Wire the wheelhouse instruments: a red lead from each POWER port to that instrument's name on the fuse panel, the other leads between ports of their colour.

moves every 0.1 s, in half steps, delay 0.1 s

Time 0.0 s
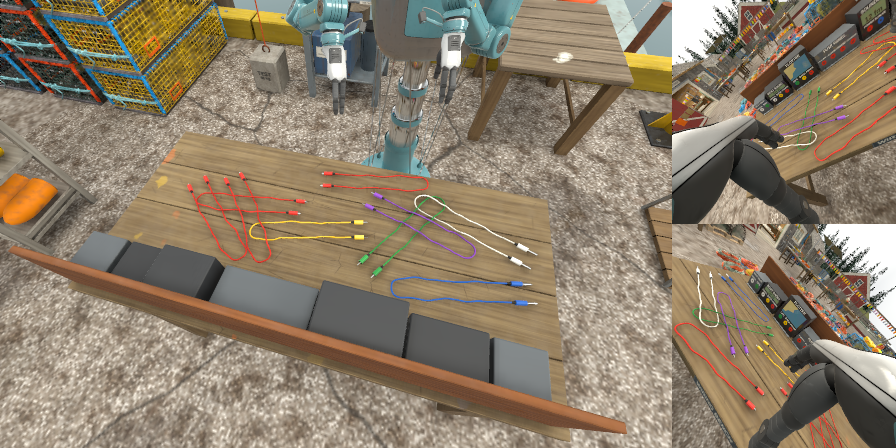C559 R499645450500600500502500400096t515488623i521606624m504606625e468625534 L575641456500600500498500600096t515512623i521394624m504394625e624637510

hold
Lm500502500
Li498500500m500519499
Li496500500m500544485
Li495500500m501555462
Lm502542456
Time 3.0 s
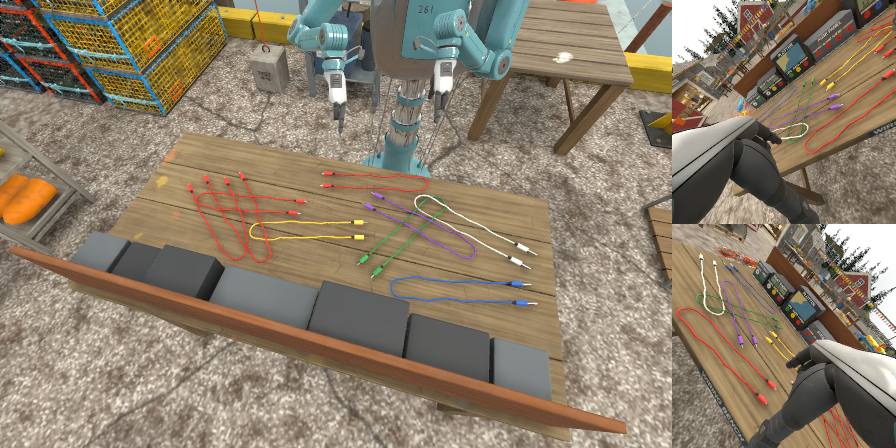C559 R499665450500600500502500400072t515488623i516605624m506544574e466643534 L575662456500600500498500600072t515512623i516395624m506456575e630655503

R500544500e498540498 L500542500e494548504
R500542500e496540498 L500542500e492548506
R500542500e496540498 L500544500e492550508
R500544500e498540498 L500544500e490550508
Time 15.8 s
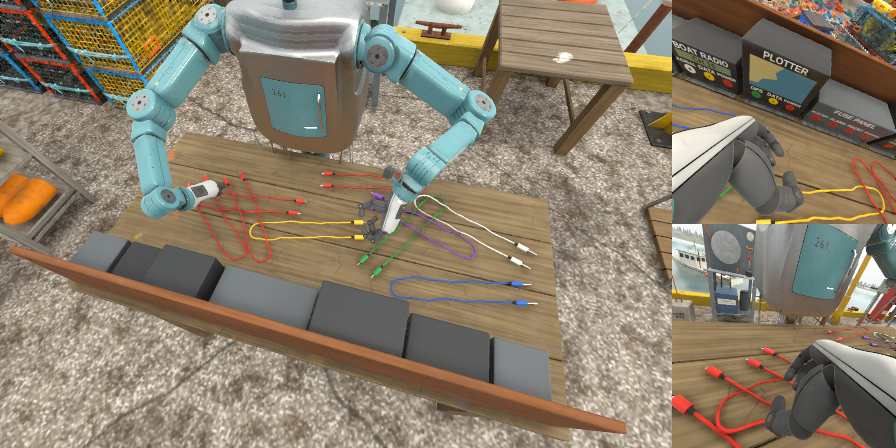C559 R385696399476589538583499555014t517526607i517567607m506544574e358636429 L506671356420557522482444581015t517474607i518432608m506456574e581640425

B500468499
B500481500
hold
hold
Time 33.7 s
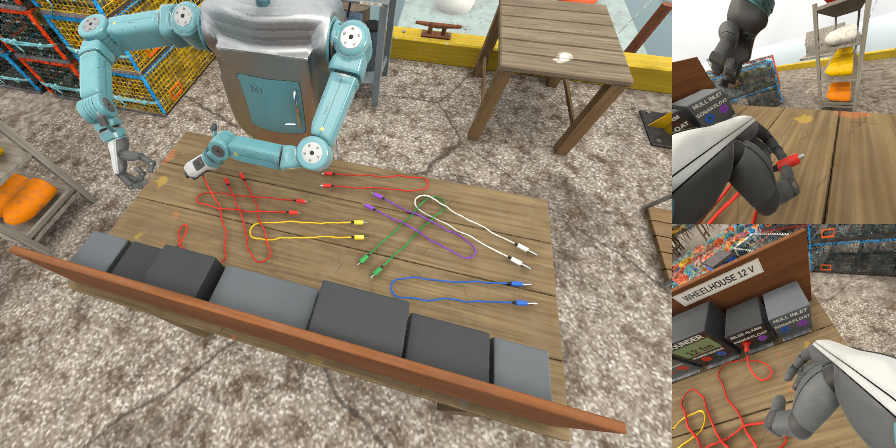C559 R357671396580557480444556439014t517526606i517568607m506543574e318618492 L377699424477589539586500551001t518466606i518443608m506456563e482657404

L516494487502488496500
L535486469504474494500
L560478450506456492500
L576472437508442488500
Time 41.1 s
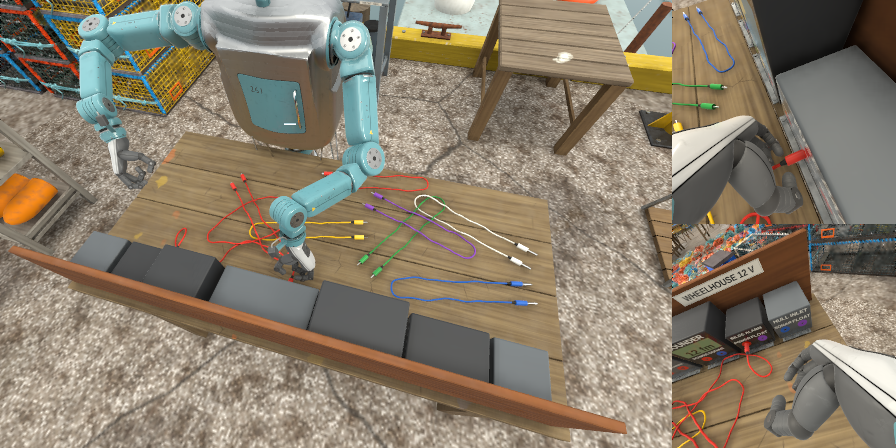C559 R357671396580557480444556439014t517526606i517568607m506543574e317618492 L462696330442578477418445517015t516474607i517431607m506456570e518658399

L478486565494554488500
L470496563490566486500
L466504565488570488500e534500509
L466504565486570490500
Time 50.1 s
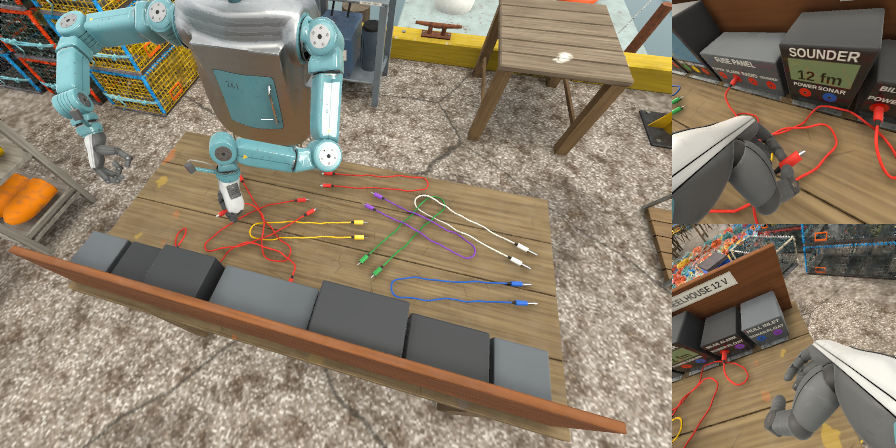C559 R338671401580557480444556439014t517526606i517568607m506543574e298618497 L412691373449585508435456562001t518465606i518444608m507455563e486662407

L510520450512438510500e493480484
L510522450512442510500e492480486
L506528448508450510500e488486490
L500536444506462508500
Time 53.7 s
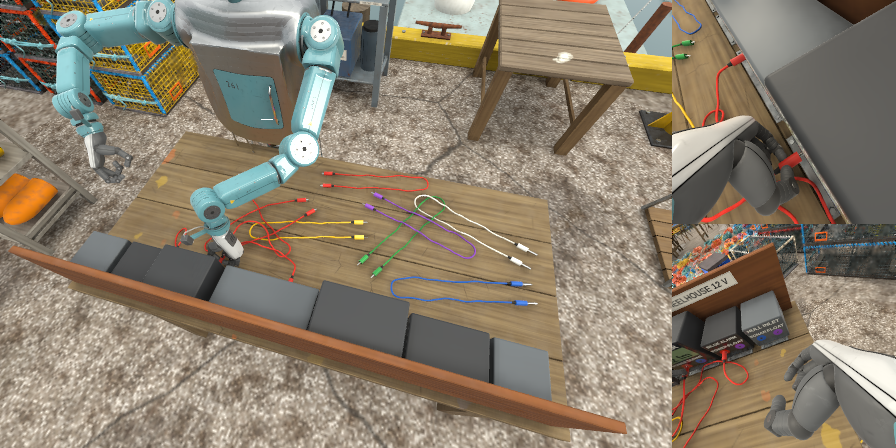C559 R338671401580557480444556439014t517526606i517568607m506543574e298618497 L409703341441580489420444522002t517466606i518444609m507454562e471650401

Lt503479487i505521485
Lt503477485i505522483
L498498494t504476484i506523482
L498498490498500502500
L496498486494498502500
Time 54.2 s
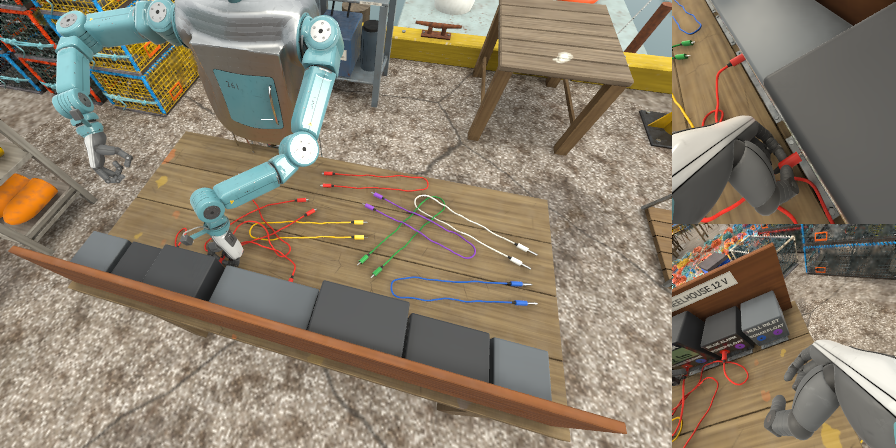C559 R338671401580557480444556439014t517526606i517568607m506543574e298618497 L409703341441580488420444522001t517465606i518444609m507454562e471650401

L497496482490494502500
L495494478490494504500
L495492478492496504500
L495492482494496502500
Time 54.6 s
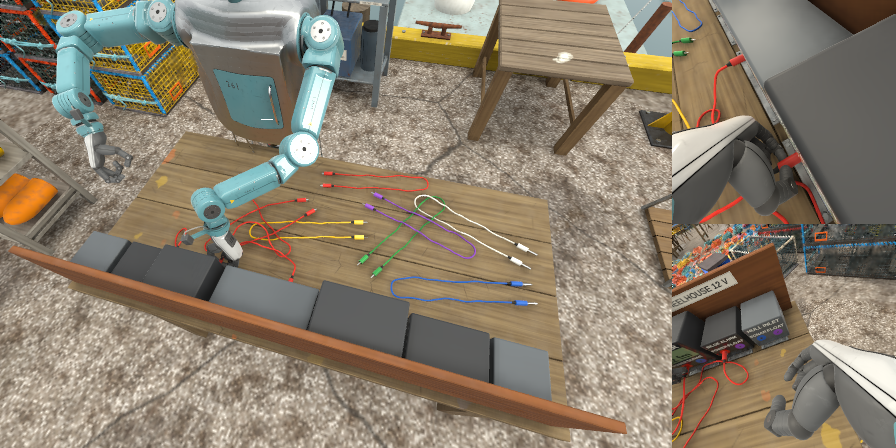C559 R338671401580557480444556439014t517526606i517568607m506543574e298618497 L408703339440578483420444522001t516465606i518443609m507454562e471650401

hold
hold
R488510504498484506500 L498496492t504482489i504519487
R474520513494466514500 L502500502t501493497i501507497
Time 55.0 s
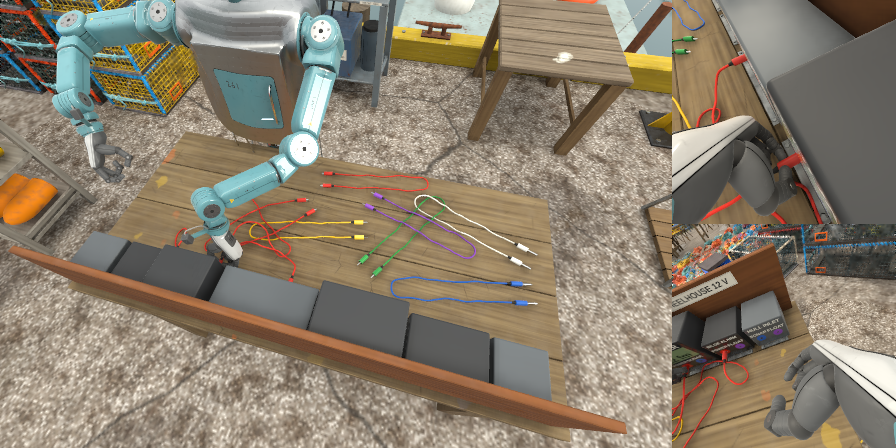C559 R337672402580558483446555436014t517526606i517568607m506543574e298618497 L408703339440578481420444521001t516465606i518443609m507454562e471651401

R457532523487448522500 L502500504t500501500i500499500
R447538532483434525500
R443544536477426527500 Lt499502500i500498500
R441544536473422525500 Lt500503500i500498499
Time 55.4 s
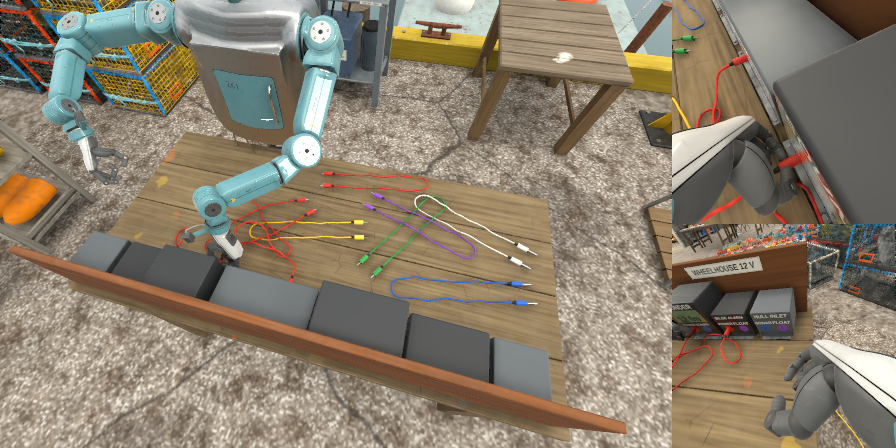C559 R324681410568572512478535409014t517526606i517568607m506543574e298619497 L409702340440578481420444522004t516467607i518441609m507454562e472652402

R441546538469422523500 L500494504t499506501i499494499m500501502
R441544538467422521500 L502484510t500510500i499489499m500502506
R441544540463424517500 L509466522500502500500t501506500i499493499m500502507e528502495
R445544538464428513500 L517454535500504500500t501502499m500501507e544506493
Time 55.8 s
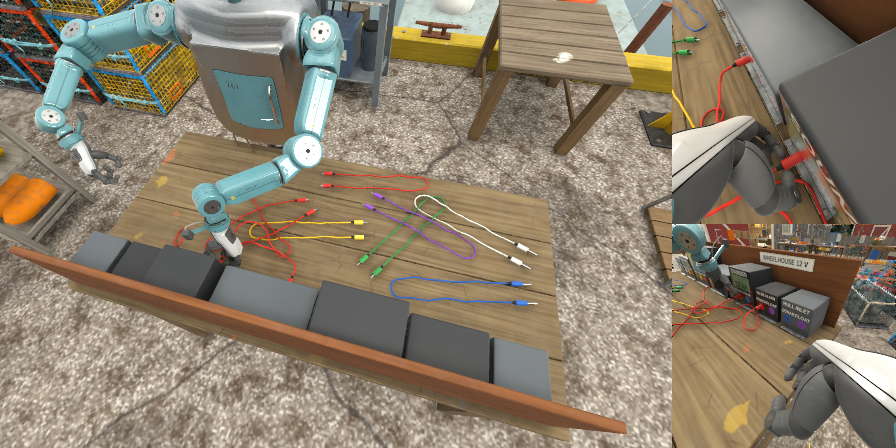C559 R313690418550583524522515403014t517526606i517568607m506543574e299624494 L409699342440578481420444522016t516475607i517432608m507456567e475652401

R455536530470442507500 L543448539496512502500m500500506e574514499
R467526521478458503500 L569452540490524504500m500500505e606520506
R482514513488476502500 L595456537486534508500e638516515
R494506506496490502500 L611462532484540509500t500499500
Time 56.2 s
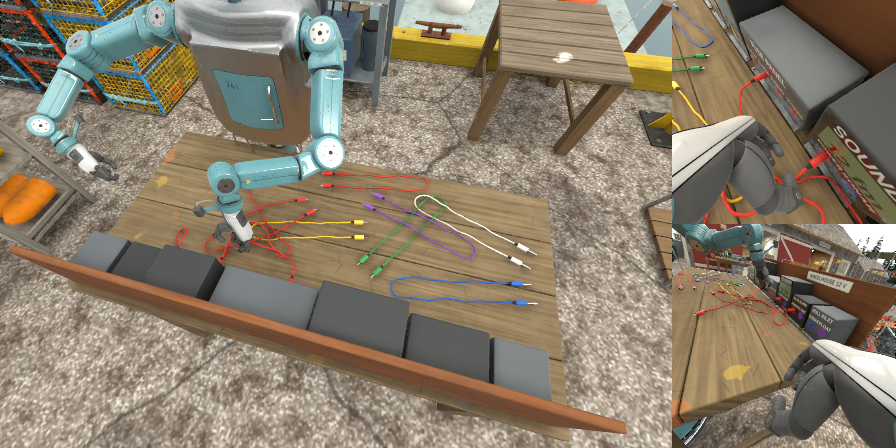C559 R305696423540589523551500414014t517526606i517568607m506543574e300629490 L422689350435575485426444538015t517474606i517432608m507457574e496655402

L617464530484544511500
L617464530486546514500
L617464530487546516500
L617464528489544518500e648436571
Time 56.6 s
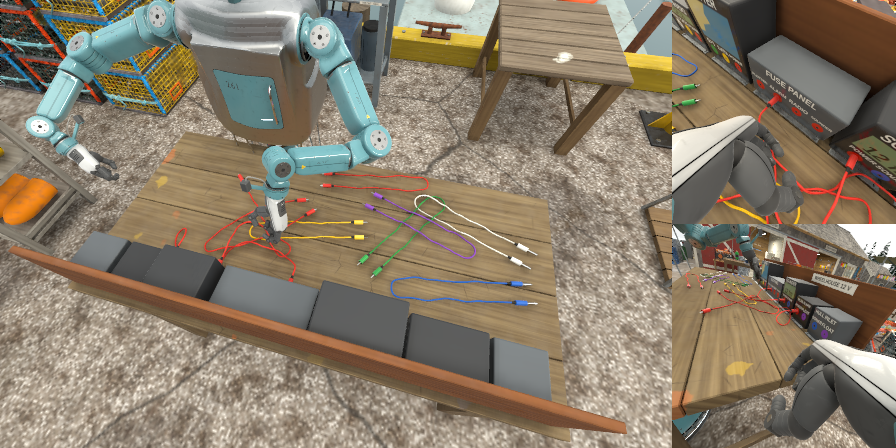C559 R305696423539589523552500414014t517526606i517568607m506543574e300629490 L450680358425566502452444567014t517474606i517432608m507457574e529652413

L615464528489544518500
L611466528491542518500
L591470521493534516500
L566478514498526512500
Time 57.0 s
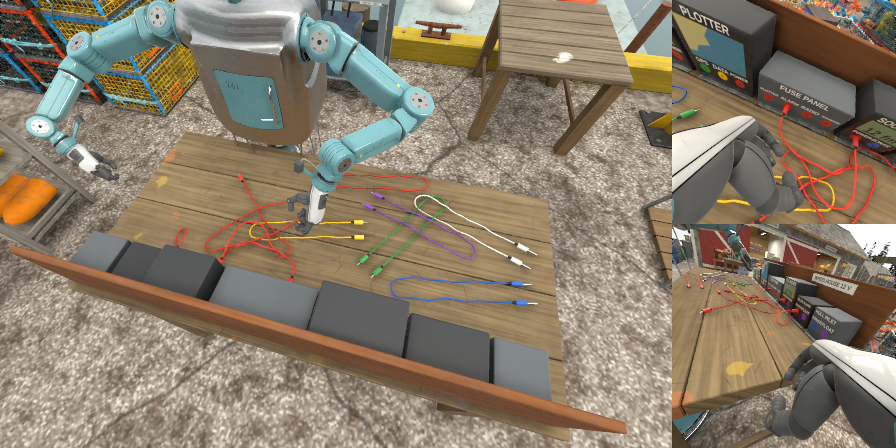C559 R305696423539589523552500414014t517526606i517568607m506543574e300629490 L469673364421558518477444580014t517474606i517432608m507457574e553634428

L534488507500514506500
L512496502
hold
L500502500500500500500
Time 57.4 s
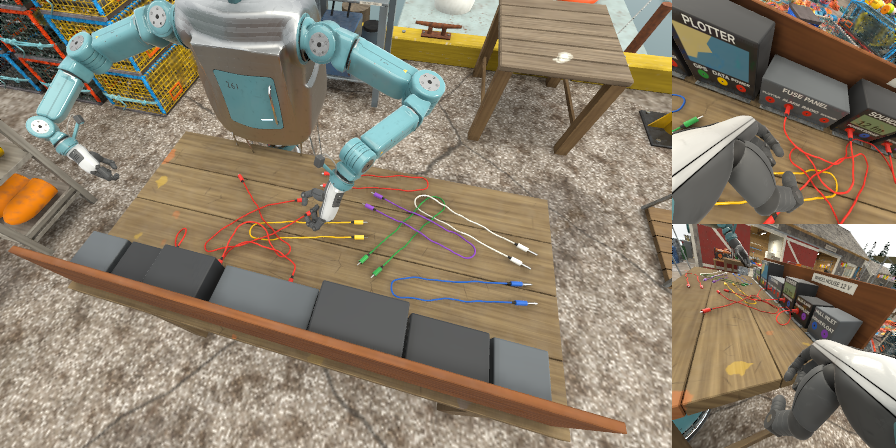C559 R305696423539589524552500414014t517526606i517568607m506543574e300629490 L474672365420556522483444581014t517474606i517432608m507457574e555629431

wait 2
B500502500
B500506500
B500512500
B500519500
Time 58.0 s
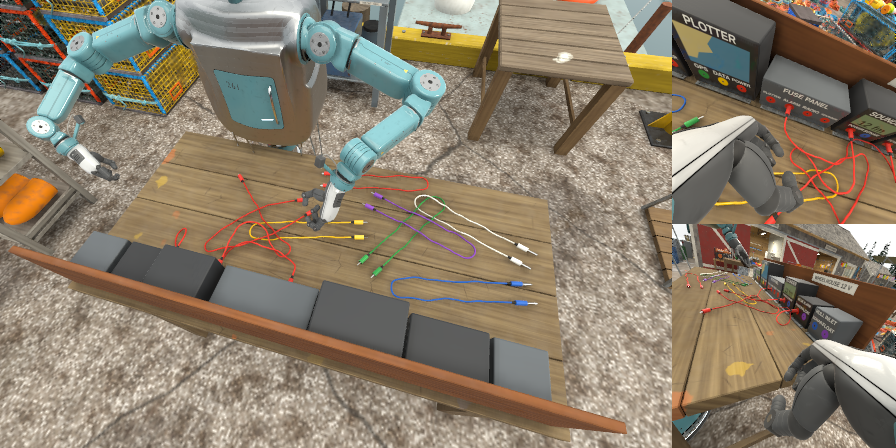C559 R306696422539589524552500414014t517526606i517568607m506543574e303629489 L475672365420556522483444581014t517474606i517432608m507457574e558629430

B500526500
B500532500
B500538500
B500543500
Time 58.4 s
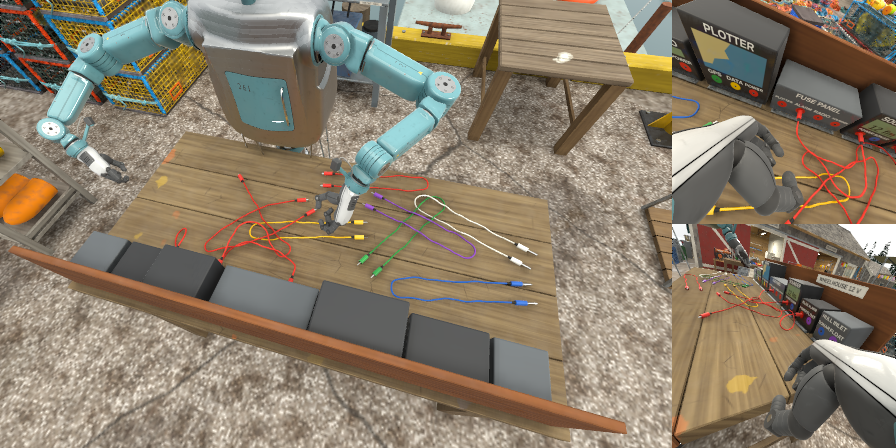C559 R320696419539589524552500414014t517526606i517568607m506543574e316629486 L489672361420556522483444581014t517474606i517432608m507457574e571629426

B501548500
B501553500
B500557500
B500561500
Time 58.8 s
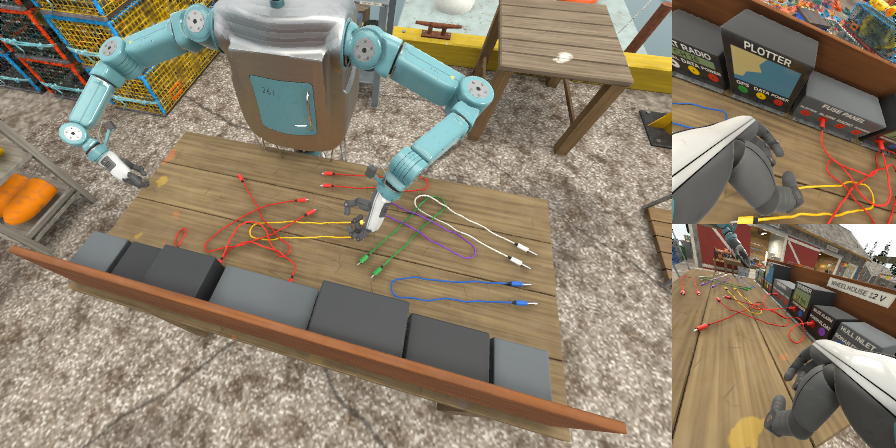C559 R343696412539589524552500414014t517526606i517568607m506543574e339629479 L512672354420556522483444581014t517474606i517432608m507457574e594629420

B500564500
B500567499
B501568499
B501569500
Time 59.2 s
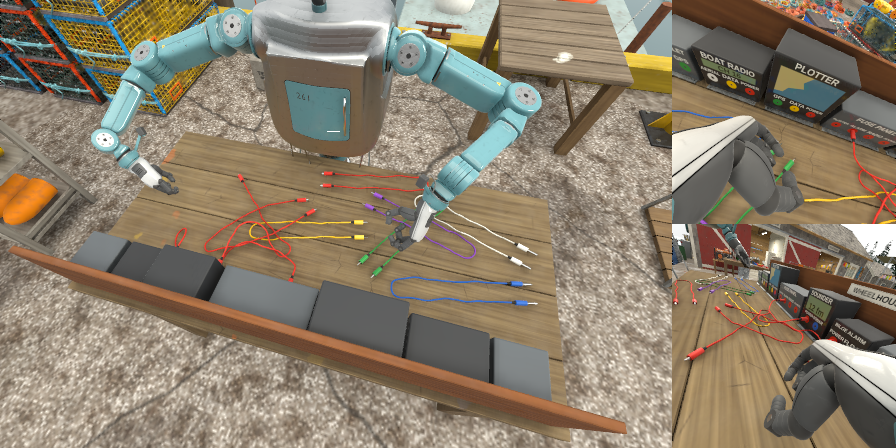C559 R368696406539589523552500414014t517526606i517568607m506543574e367629472 L537672348420556522483444581014t517474606i517432608m507457574e623629412

B500570500
B500570500
B500570500
B500568500
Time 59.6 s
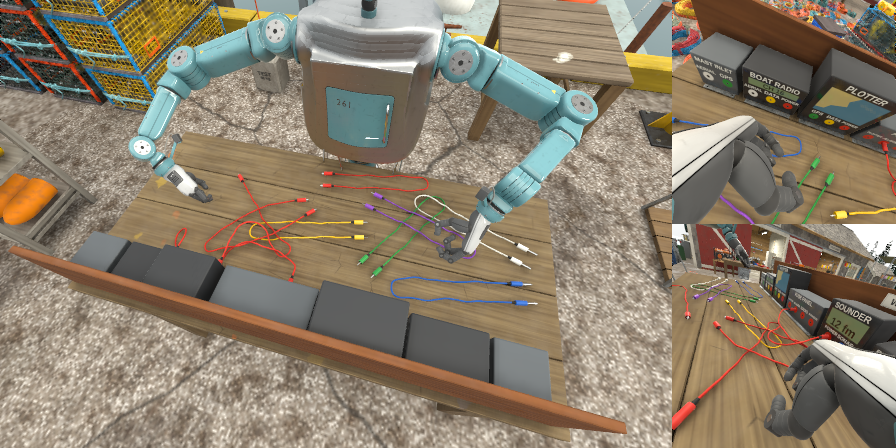C559 R399696398539589523552500414014t517526606i517568607m506543574e398629463 L568672339420556522483444581014t517474606i517432608m507457574e653629404

B500566500
B501564500
B501561500
B500556500
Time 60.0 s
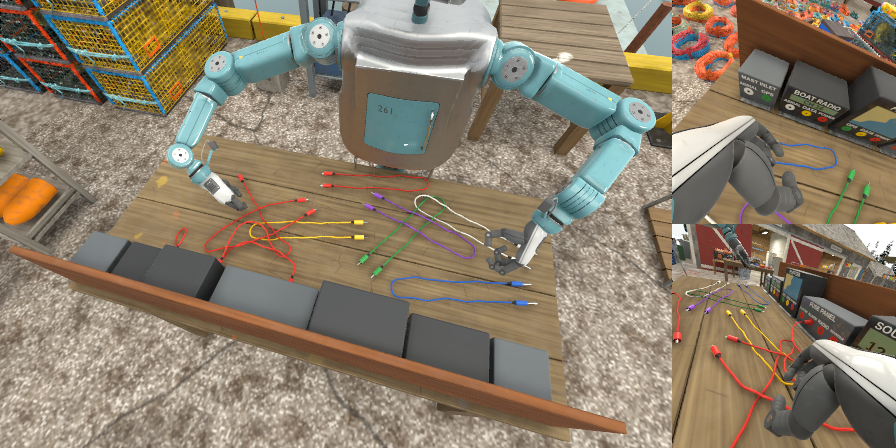C559 R427696390539589523552500414014t517526606i517568607m506543574e426629456 L596672331420556522483444581014t517474606i517432608m507457574e681629396

B500552500
B500548500
B500543500
B500537500
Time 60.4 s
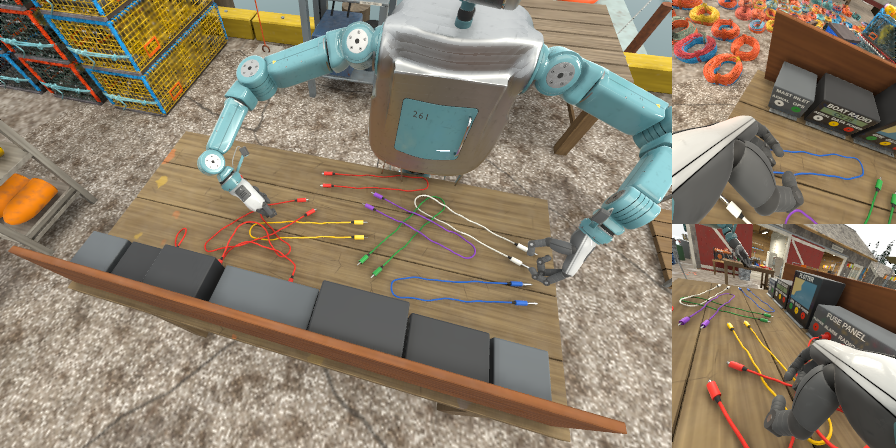C559 R449696384539589524552500414014t517526606i517568607m506543574e447629450 L618672325420556522483444581014t517474606i517432608m507457574e702629390

B500531500
B500524500
B500518500
B500512500
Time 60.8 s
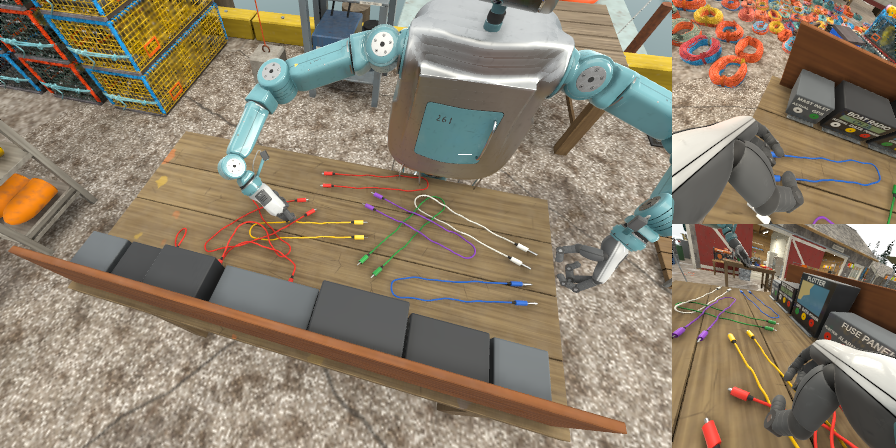C559 R462696380539589524552500414014t517526606i517568607m506543574e458629447 L631672322420556522483444581014t517474606i517432608m507457574e713629387

hold
hold
hold
R500500500
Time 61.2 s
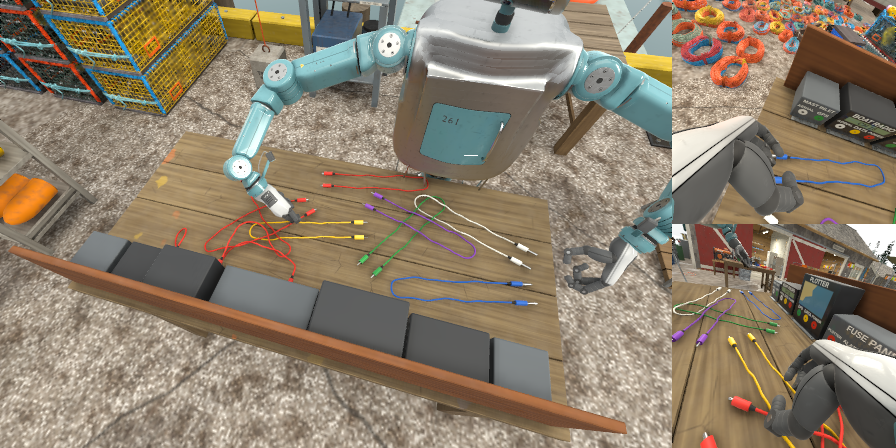C559 R464696380539589523552500414014t517526606i517568607m506543574e459629447 L632672322420556522483444581014t517474606i517432608m507457574e714629387

hold
hold
hold
R508514508500498500500t500501500i500499500
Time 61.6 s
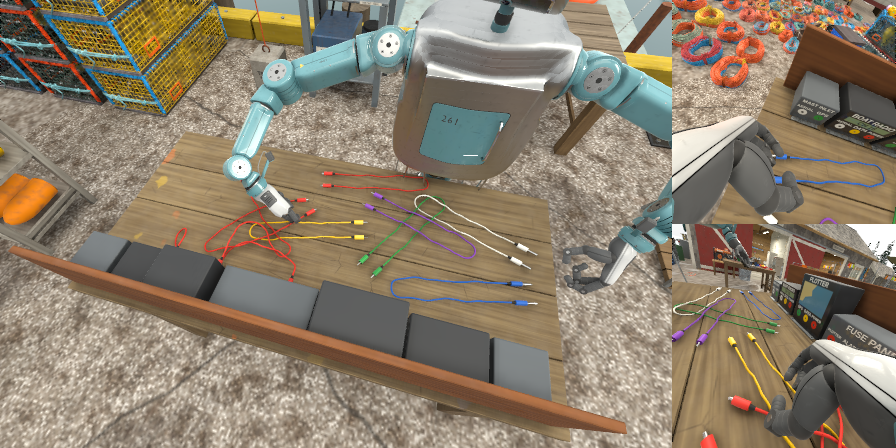C559 R464696380539589523552500414014t517526606i517568607m506543574e459629447 L632672322420556522483444581014t517474606i517432608m507457574e714629387

R519530519500494500500t500502500i500498500
R531550529500490500500t500509498i501492497m500500498
R537560533500490500500t500502500i500498500m500501500
R533556529500492500500t501507498i501493497m500500498
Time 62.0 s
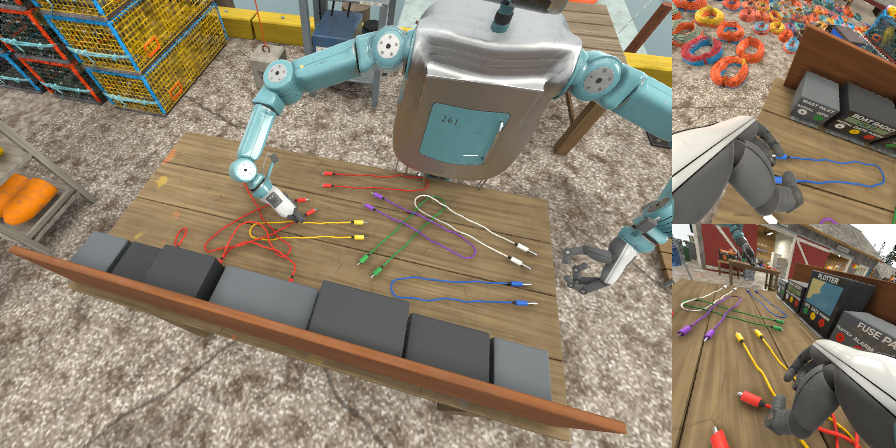C559 R468704384538589525556500417007t517531605i518563606m506543573e460632449 L633672322420556522483444581014t517474606i517432608m507457574e714629387

R523544521t500497502i499503502m500500501
R514528512t500497501
R508516506i499504502m500500502
hold
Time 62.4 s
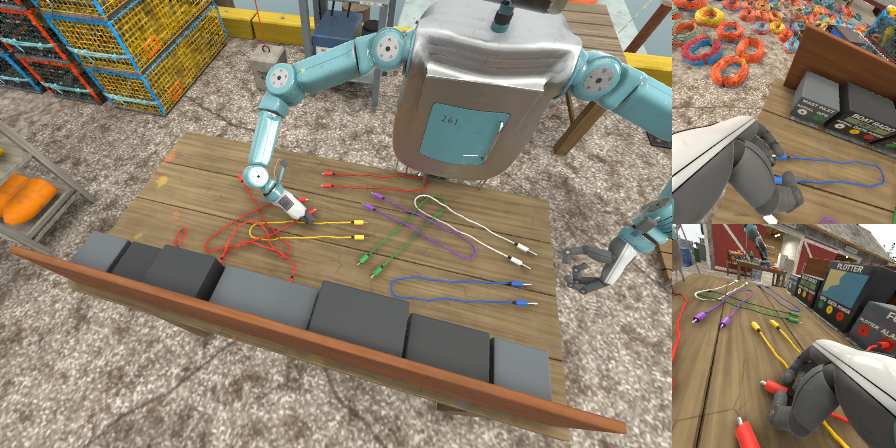C559 R473712388537589526558500418009t517530606i517565608m506544574e460634450 L633672322420556522483444581014t517474606i517432608m507457574e714629387

hold
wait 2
Rt500502500i500497500
Rt500505500i501495500
Ri501495500
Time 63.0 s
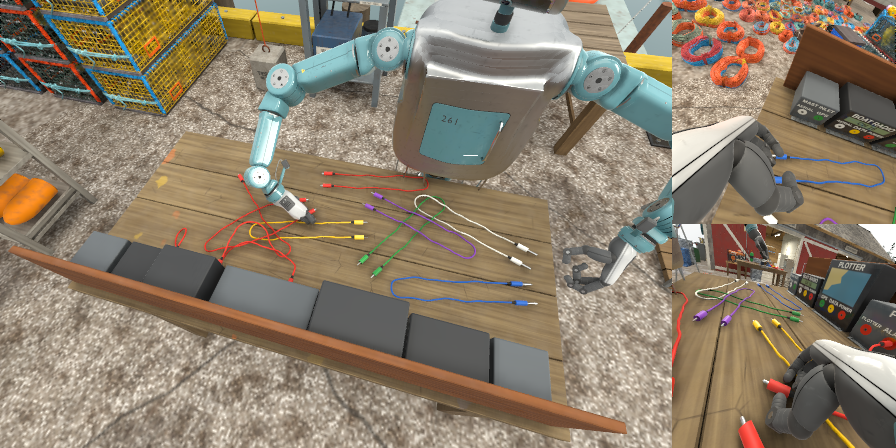C559 R473712388537589526558500418006t517531606i518562608m506544574e460634450 L633672322420556522483444581014t517474606i517432608m507457574e714629387

Ri501495500
Ri500495500
Rt500501500i500495500
Rt501502498i501496497m500500499
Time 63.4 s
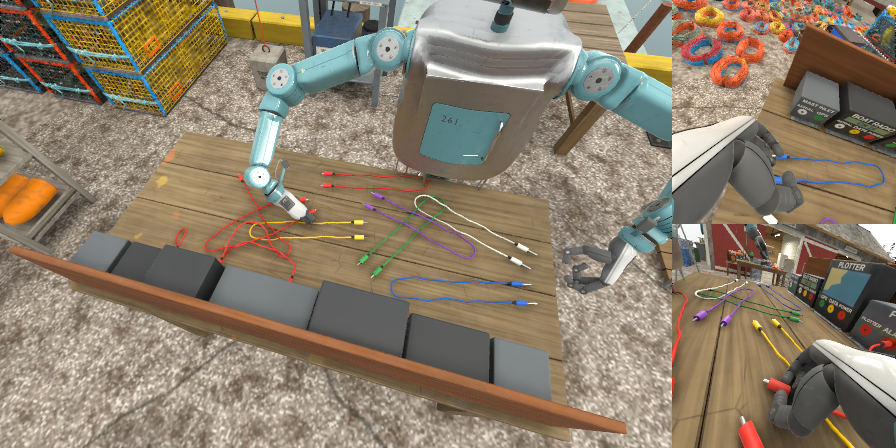C559 R473712388537589526558500418003t517533607i518558609m506544574e460634450 L633672322420556522483444581014t517474606i517432608m507457574e714629387

Rt502512493i503488492m500500497
Rt502520487i504482486
Rt503522486i503480485m500500497
Rt503524485i501478484m500500497
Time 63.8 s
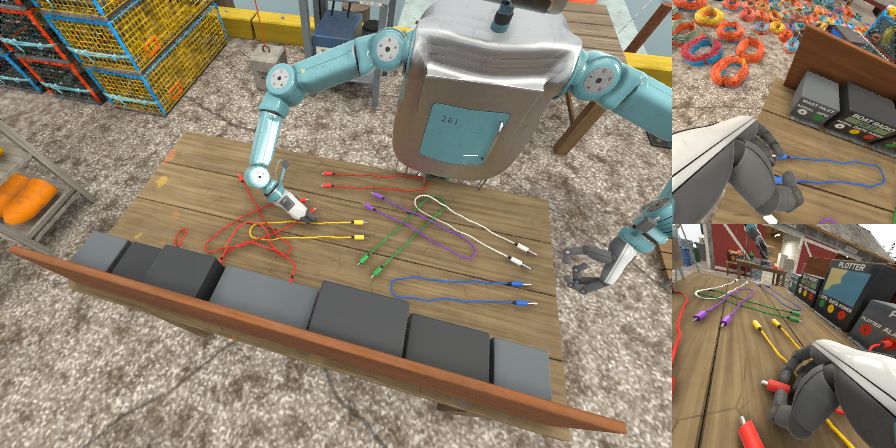C559 R473712388537589526558500418001t517534606i520557607m506544571e460634450 L633672322420556522483444581014t517474606i517432608m507457574e714629387

R500494500t503521487i503480487m500500497
R498484498t502516491i503483490m500500497
R496462498t502512493i502487492m500500497
R496444496t502511494i502489493m500500497
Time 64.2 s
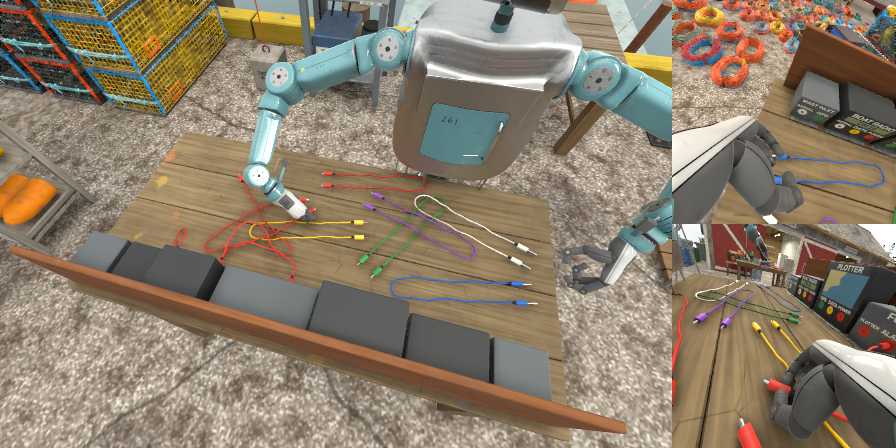C559 R473708388537589526558500418001t518534606i519557609m506544568e460632451 L633672322420556522483444581014t517474606i517432608m507457574e714629387

R496442496m500500497
R496454496
R496474498m500501497
R498490500
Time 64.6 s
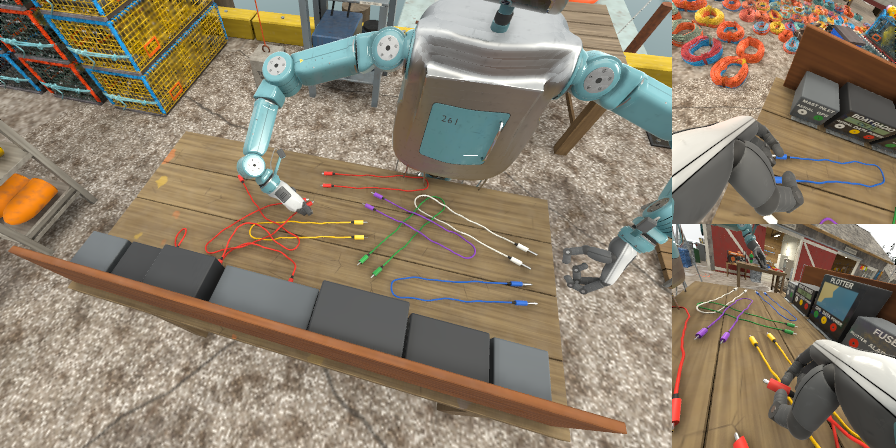C559 R472699387537589526558500418001t518534606i518557609m506544564e459627453 L633672322420556522483444581014t517474606i517432608m507457574e714629387

hold
hold
hold
R502496492500512500500
R505492482502528502500
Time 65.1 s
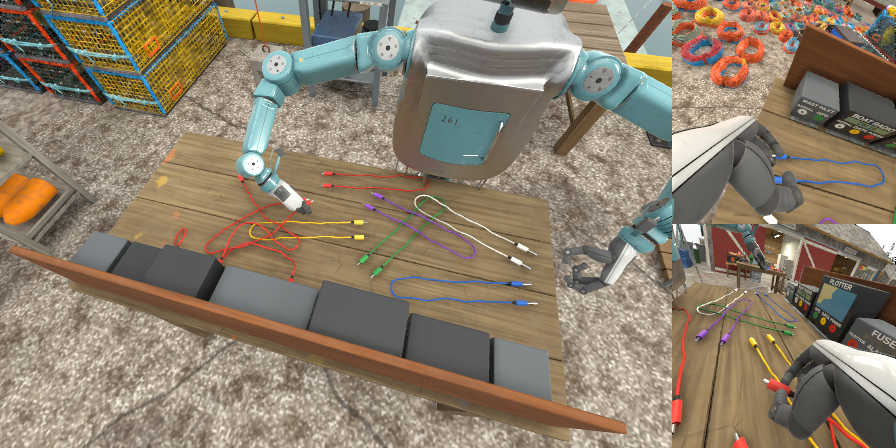C559 R472698387538589525555500417002t518534606i518557609m506545563e458627454 L633672322420556522483444581014t517474606i517432608m507457574e714629387

R507484472502544502500
R509480464502558502500
R511478460502566502500
R511480460504566504500t501513492i503486491
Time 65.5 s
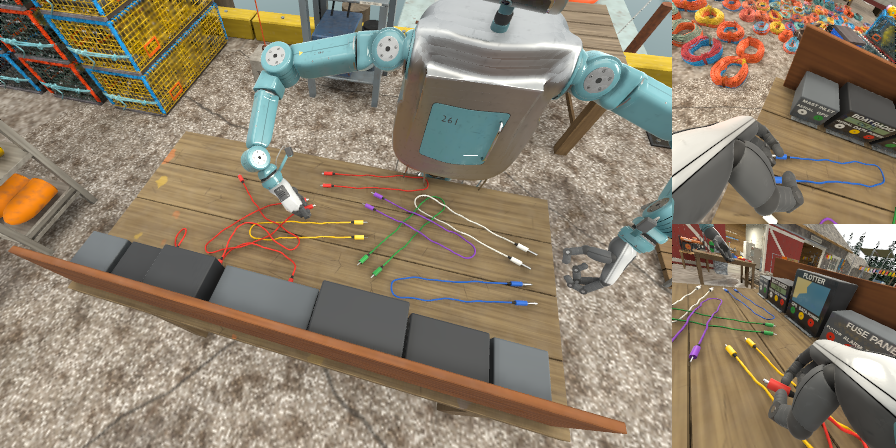C559 R474695380543589514525503403002t518534606i518557609m506545563e458620460 L633672322420556522483444581014t517474606i517432608m507457574e714629387

R511484462504560502500t502516491i504484489
R509486466502552500500t502518489i504482487
R509490470502548500500t503521487i505480485
R509496472502546500500t503523485i505478483
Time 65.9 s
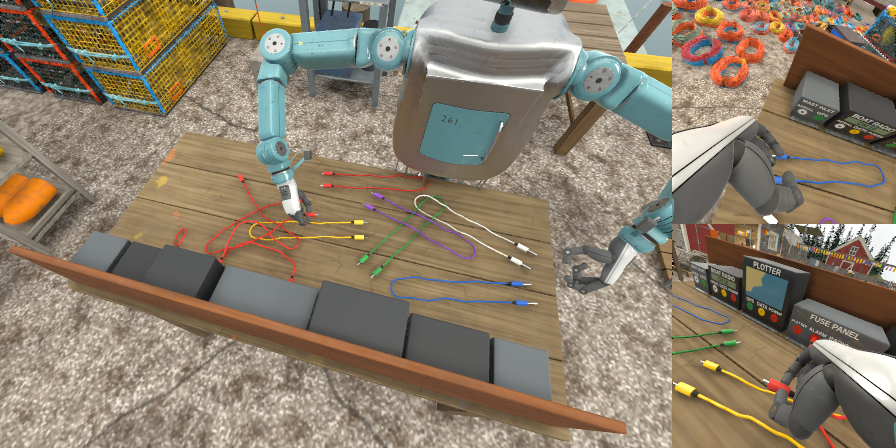C559 R476692371544590496480506402001t518534606i518557609m506545563e458616462 L633672322420556522483444581014t517474606i517432608m507457574e714629387

R509498472502544500500t503523484i505478482
R509498470502544498500
R509500468504550500500t502519488i504481486m500501499
R509502464504558500500t502515491i503484489
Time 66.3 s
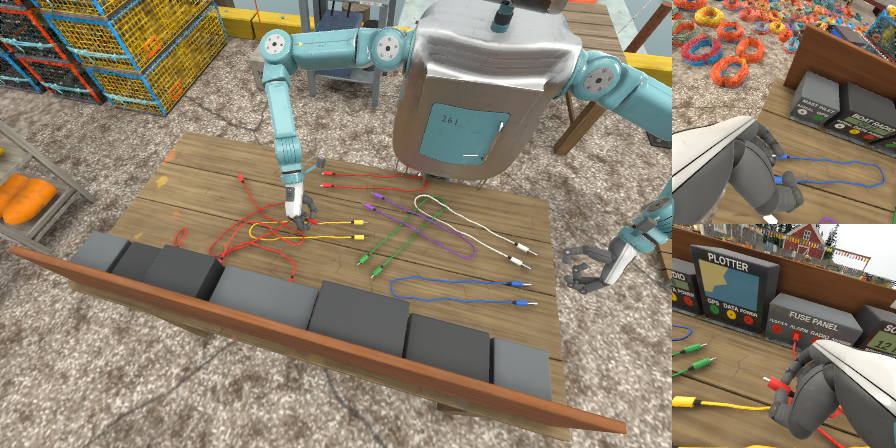C559 R478692366542590486454508412001t518535606i519557608m506545563e458619460 L633672322420556522483444581014t517474606i517432608m507457574e714629387

R509500460502564500500t502517489i504482487e501536462
R509498458502566498500t502520487i504480485e506548450
R512498454502568498500t503522485i505479483e512560438
R513506458504568498500t503523485i505478482m500500501
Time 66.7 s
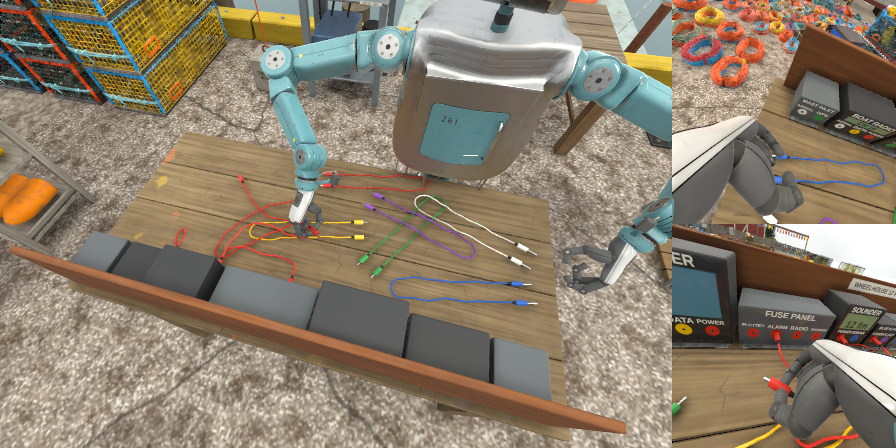C559 R480692357532590471419510442001t518535606i519557608m506546562e459629450 L633672322420556522483444581014t517474606i517432608m507457574e714629387

R513508456502568498500
R513514458502568496500
R513514458502566496500
R515516456502566496500
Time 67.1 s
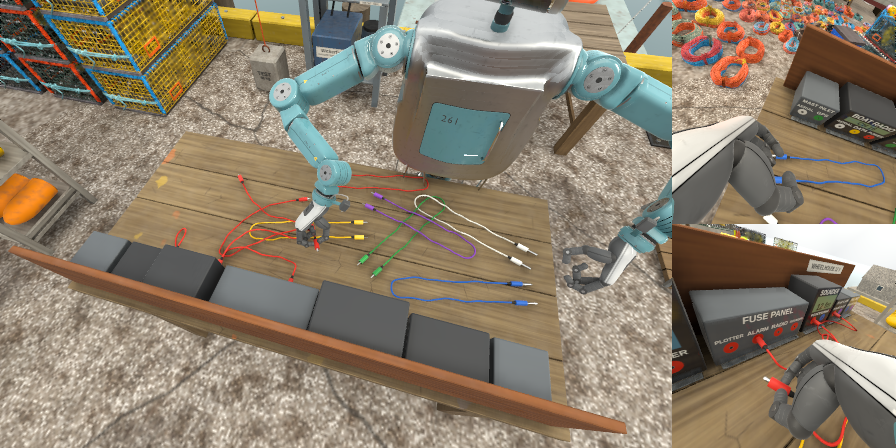C559 R482693347517590460402513487001t518535606i519557608m506546563e467644432 L633672322420556522483444581014t517474606i517432608m507457574e714629387

R512524454502558496500
R504534450502546498500e555530422
R494536446502528500500t503522486i505478483
R488534442
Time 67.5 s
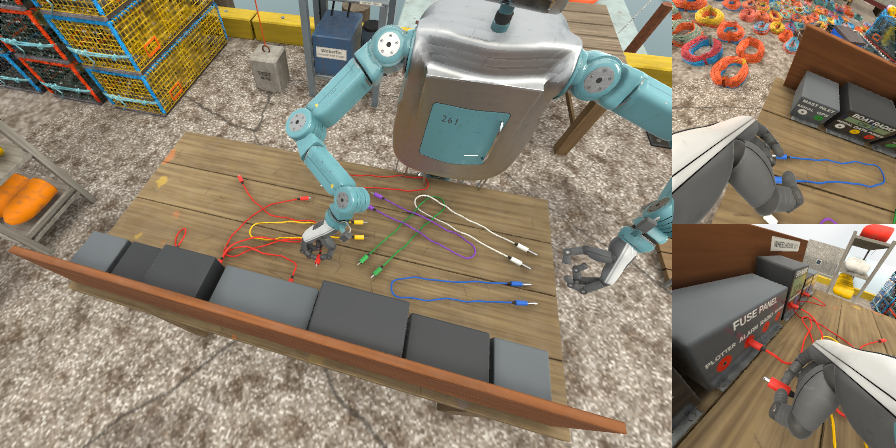C559 R483700335503590457405515527001t518535606i519557608m506546563e478651416 L633672322420556522483444581014t517474606i517432608m507457574e714629387

R488524450500502500500t503523485i505478482
R489512464
R493502480
Rt503520487i505480484m500500499
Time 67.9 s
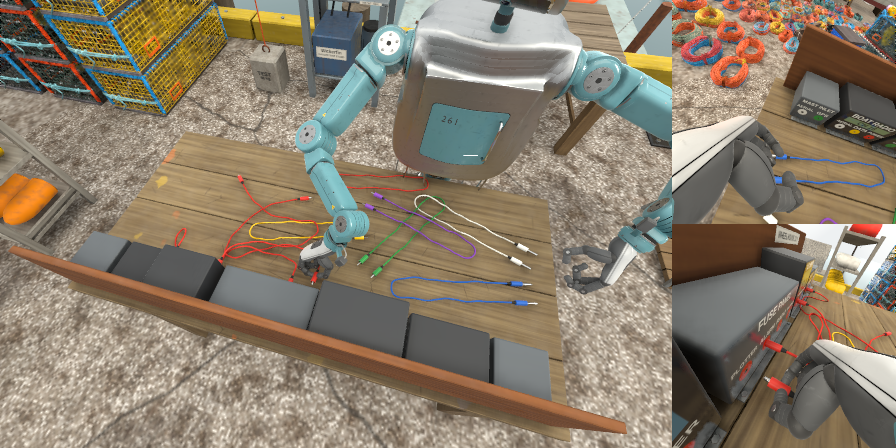C559 R481703327502590457405515528001t518535606i519557608m506546563e483651410 L633672321420556522483444581014t517474606i517432608m507457574e714629387

R500500500t502516490i504483488m500500498
Rt501512493i503486491
Rt501510495i503488493
R500500498m500500501
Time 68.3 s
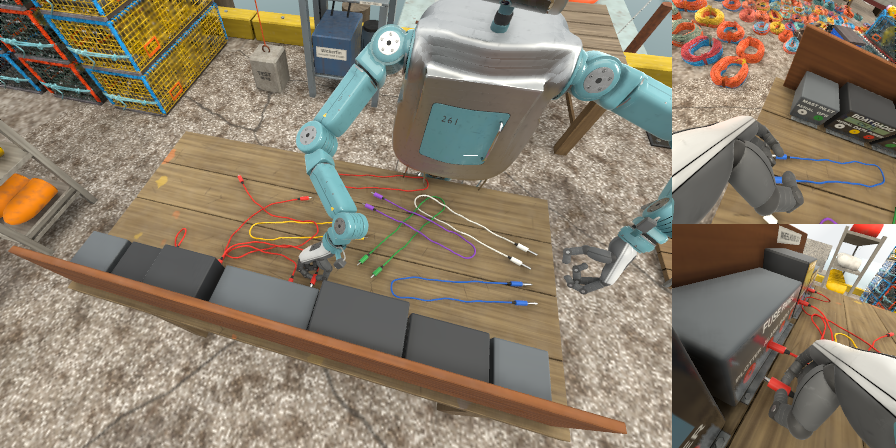C559 R481703327502590457405515527001t518535606i518557608m506546561e483651410 L633672322420556522483444581014t517474606i517432608m507457574e714629387

R500500496500498500500
R498500490500496500500
R496502486498496500500
R497502484498496500500
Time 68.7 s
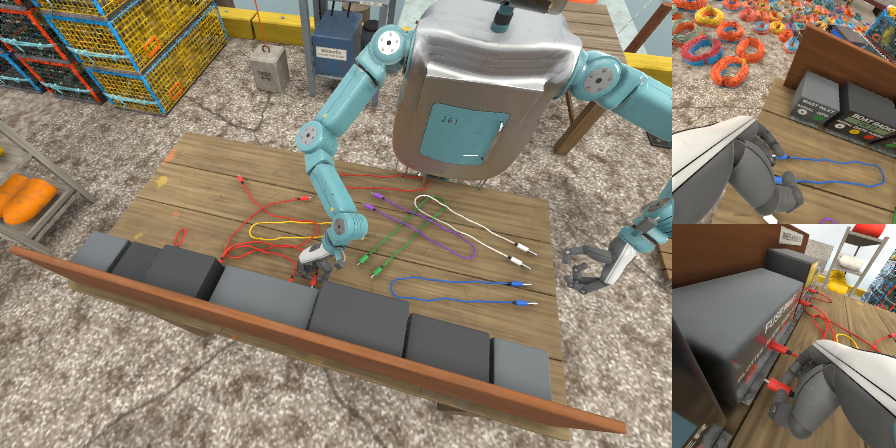C559 R480703326503590457405515526002t518534606i518557608m506546562e483651409 L633672322420556522483444581014t517474606i517432608m507457574e714629387

R496500488
R498500492
hold
hold
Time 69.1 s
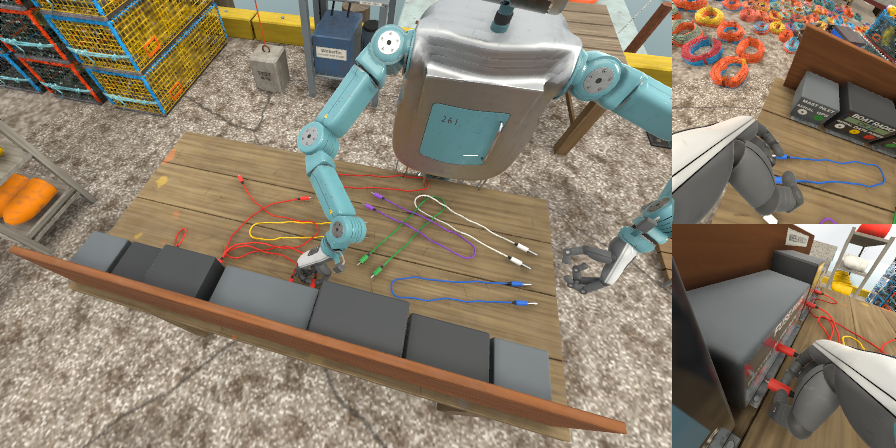C559 R480704323504590457404516524002t518534606i518557608m506546562e484651408 L633672322420556522483444581014t517474606i517432608m507457574e714629387

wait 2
R498498500
R496496498
R496496492
R496498488
